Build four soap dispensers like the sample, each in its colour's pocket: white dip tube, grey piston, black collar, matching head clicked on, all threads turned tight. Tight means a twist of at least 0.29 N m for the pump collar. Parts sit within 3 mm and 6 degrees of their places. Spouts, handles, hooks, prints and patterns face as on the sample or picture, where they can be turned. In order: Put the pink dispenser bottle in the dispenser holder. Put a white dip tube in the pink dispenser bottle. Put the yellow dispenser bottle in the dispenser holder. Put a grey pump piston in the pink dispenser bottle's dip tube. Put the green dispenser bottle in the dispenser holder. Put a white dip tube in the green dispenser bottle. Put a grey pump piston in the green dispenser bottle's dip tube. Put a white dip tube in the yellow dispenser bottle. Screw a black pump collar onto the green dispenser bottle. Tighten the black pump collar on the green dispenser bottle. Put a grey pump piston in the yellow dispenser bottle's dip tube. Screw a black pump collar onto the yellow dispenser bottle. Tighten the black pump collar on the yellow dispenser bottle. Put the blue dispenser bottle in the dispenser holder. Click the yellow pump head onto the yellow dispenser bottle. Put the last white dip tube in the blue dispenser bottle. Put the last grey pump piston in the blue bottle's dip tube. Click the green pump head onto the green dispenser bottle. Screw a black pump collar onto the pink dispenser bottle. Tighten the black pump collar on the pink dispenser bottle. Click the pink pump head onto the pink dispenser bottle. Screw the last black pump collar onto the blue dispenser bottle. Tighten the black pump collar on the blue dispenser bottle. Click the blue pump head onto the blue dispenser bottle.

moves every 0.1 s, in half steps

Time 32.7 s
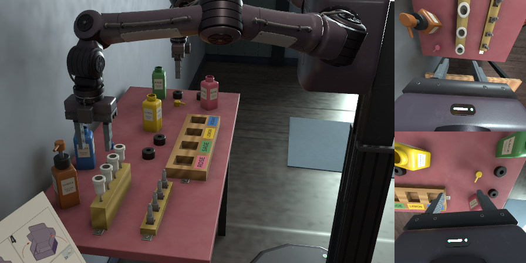C527 R482652667500600500501500600080e551557673 L437637487500600501599500486055e511556486

hold
hold
hold
hold
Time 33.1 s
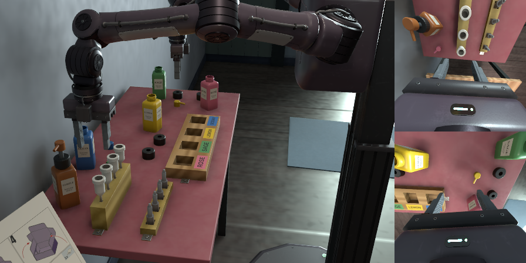C527 R480654669500600499501501600080e551556674 L436637489501600500599499485055e511556486

hold
hold
hold
hold
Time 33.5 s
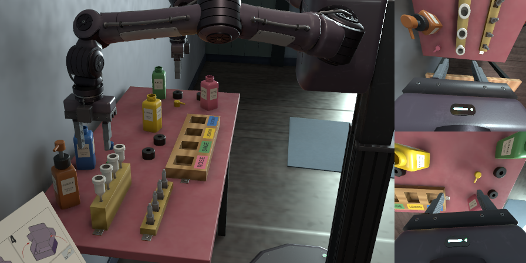C527 R481653668500600500501500600080e551556674 L437637488500600500599500486055e512556485

hold
R519498507500508500500 L506514499
R538496515500520500500 L506534499
R558498526500540500500 L510550502
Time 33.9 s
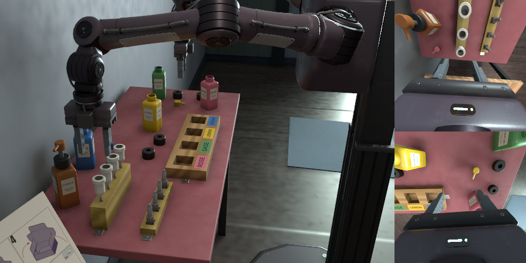C527 R486653671500600500512500599080e555557676 L437642489501600500599499486055e511558485

R571498533501558502500 L508552503501502502500
R582498539500574500500 L507542501
R586500542500580500500 L504528500
R577500537500570500500 L504516500
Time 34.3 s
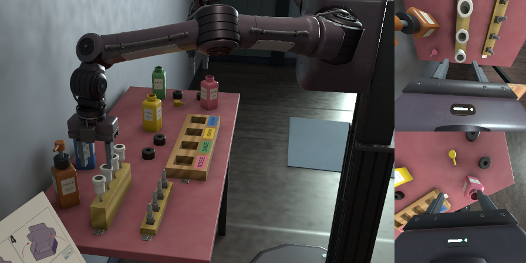C527 R503653680499600500563500578080e572561686 L437651489500600500599500485055e511563484

R565498530500554500500 L504510500
R547498520499534498500
R530500512499518498500
R519498507502510499500
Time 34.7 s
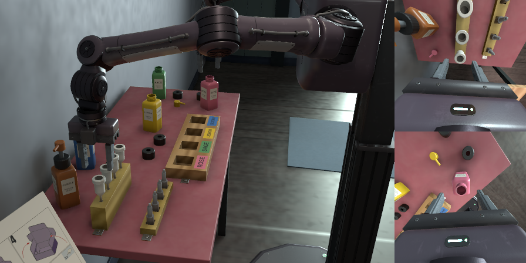C527 R512653684500600500579500561080e583564690 L437652489500600500599500485055e511563484

R512498503
R507498501500502500500
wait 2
R501498497
hold
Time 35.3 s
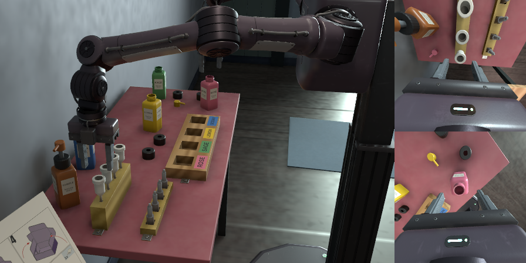C527 R513653685500600500580500560080e584565690 L437652489500600500599500485055e511563484

hold
hold
R501498497 L504498498
hold
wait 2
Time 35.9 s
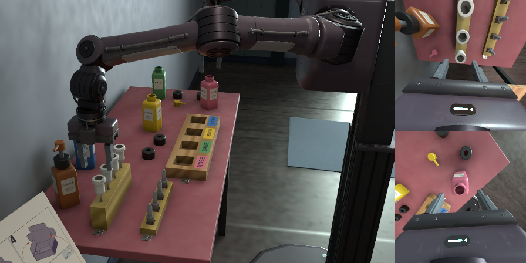C527 R513653685500600500580500560080e584564690 L437652489500600500599500485055e511563484

R502516495e485492496
R501536493
R502548495500502500500
R503554496
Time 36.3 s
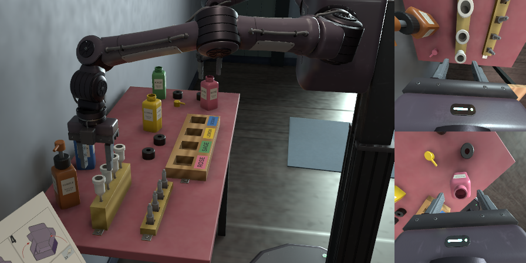C527 R513662684500600500581500559080e582565690 L437652489500600500599500485055e511563484

R504556498e479524497
R504554498e484528499
R504548498e487524500
R502536499 L505498497
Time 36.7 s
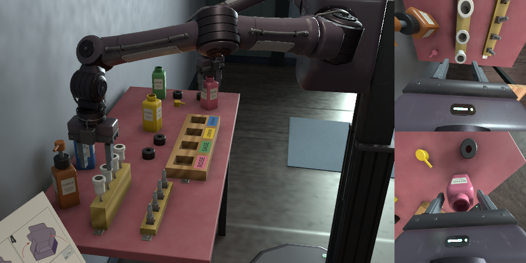C527 R513672684500600500581500559080e579570690 L437652489500600500599500485055e511563484

R502520499
hold
hold
R502496499501500502469
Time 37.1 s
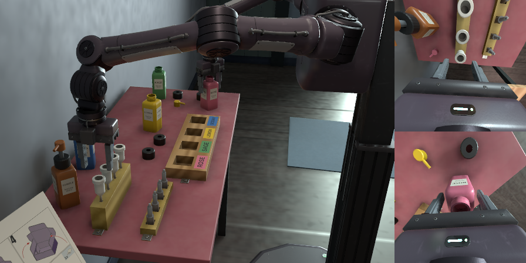C527 R513675684500600500581500559080e579571689 L437652489500600500599500485055e511563484

R502498499
hold
hold
hold
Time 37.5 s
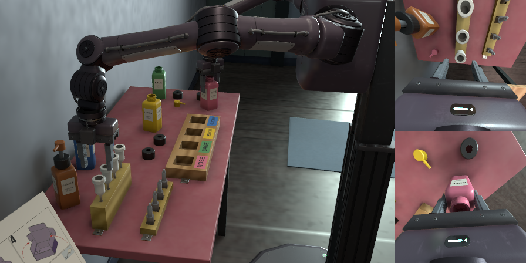C527 R513675684500600500581500559057e579571690 L437652489500600500599500485055e511563484

hold
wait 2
R501478497
R501456493500498500500
R497438475500494500500
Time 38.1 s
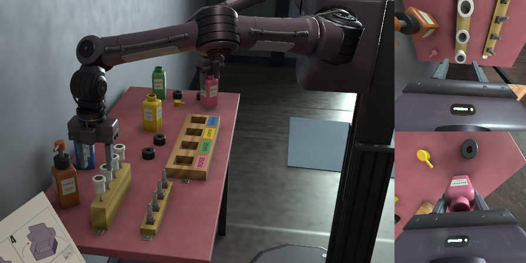C527 R513671683499600500580500560057e580570690 L437652489500600500599500485055e511563484

R495430452500492500500
R487436424502488499500
R483450402499484498500
R481466392499484498500
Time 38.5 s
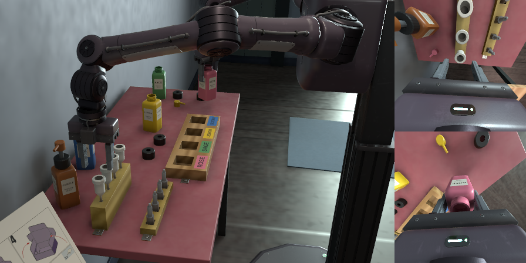C527 R510658668500600500574500567057e577567689 L437651489500600500599500485055e511563484

R480476390500482500500e435476475
R481482388500480500500
R482484385498480501500e423470459
R483490387498478501500e423472452
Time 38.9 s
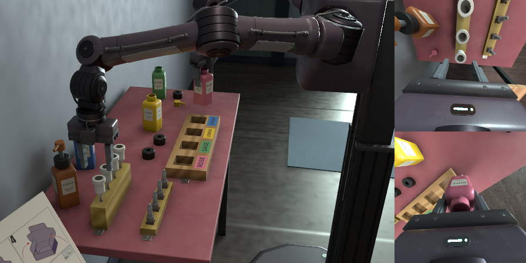C527 R506654646500600500565500576057e563561683 L437652489500600500599500485055e511563484

R482492389500478500500e424482450
R481496388500478500500e422490441
R481496388500476500500
R481498388500476500500
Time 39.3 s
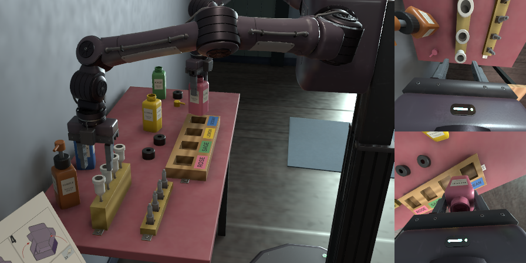C527 R501653619500600501549499587057e547558670 L437652489500600500599500485055e511563484

R482500389498478501500
R482500389498478501500
R482502389498478501500e442488404
R480504390500480500500e448480394
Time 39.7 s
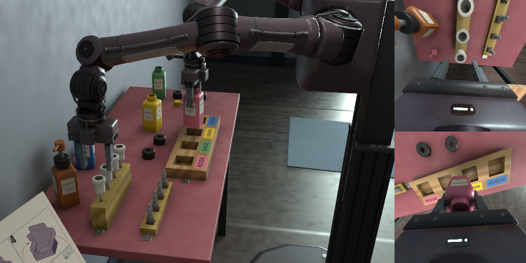C527 R496653593500600500534500594057e533557651 L437652489500600500599500485055e511563483

R480506390500482500500e457494394
R482510389498482501500
R481514394498484501500
R485518410499488503500
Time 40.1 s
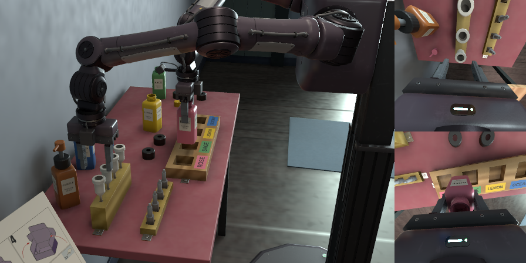C527 R491656569501600500521499598057e525558628 L437652488500600501599500485055e511563483

R490520427499490503500
R493520452
R497518475500496500500
R500514491
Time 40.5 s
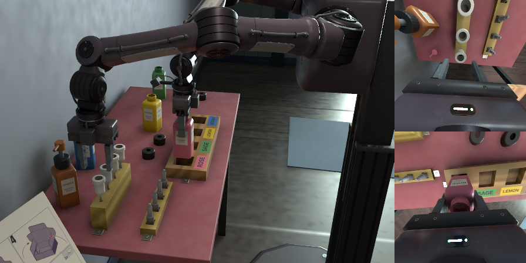C527 R489660557500600500516500599057e524562616 L437652488500600501599500485055e511563484

R502510499
hold
hold
hold
hold
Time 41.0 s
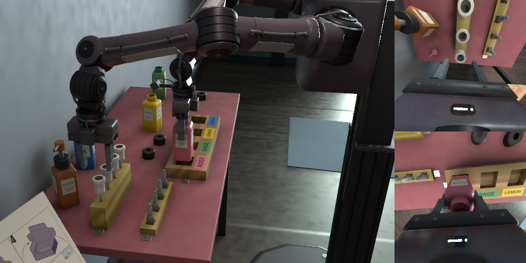C527 R489662556500600500515500599057e524563616 L437652489500600501599500485055e511563484

hold
R503498505
hold
R504498505
hold
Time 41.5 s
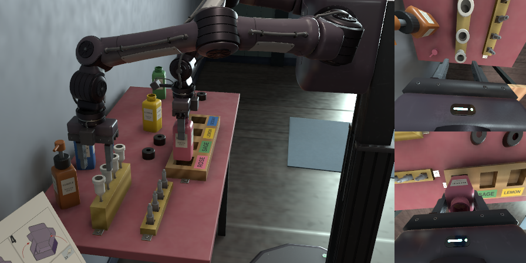C527 R489662557500600500515500599057e524563616 L437652489500600501599500485055e511563484

hold
R503498501
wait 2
R503508501
R504518500498500501500
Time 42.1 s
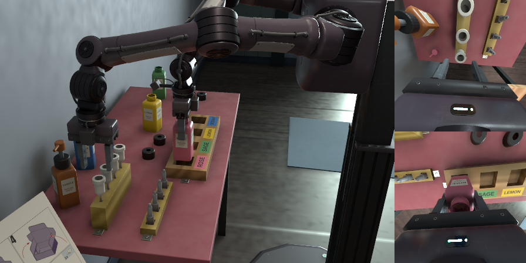C527 R489663557500600500515500599057e524563616 L437652489500600501599500485055e511563484

R504522500
R503524501
R503526501
R504526503
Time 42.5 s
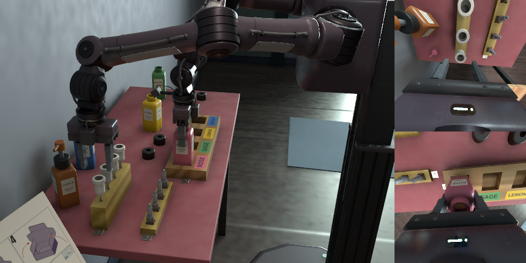C527 R490669557500600500515500599057e523567615 L437652489500600501599500485055e511563484

R502522504
R503520501
R503512501
hold
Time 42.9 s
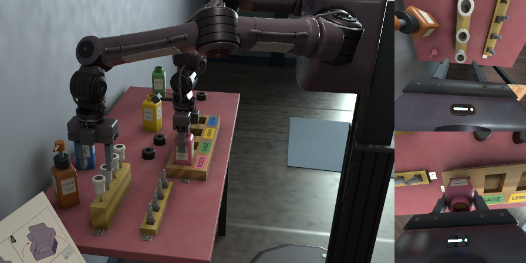C527 R489673556500600500515500599057e523570614 L437652489500600501599500485055e511563484

hold
R504500503500500500518 L505520502
L507540501
L507542501
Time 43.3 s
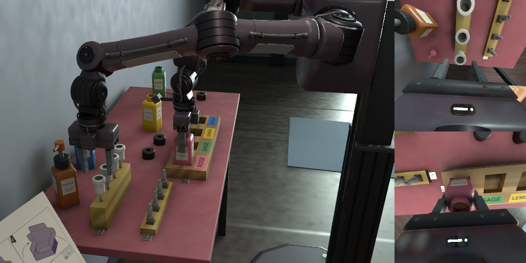C527 R490673557500600500515500599061e523570614 L437656489500600501599500485055e510566484

L505534502498500501500
L505518502
hold
hold
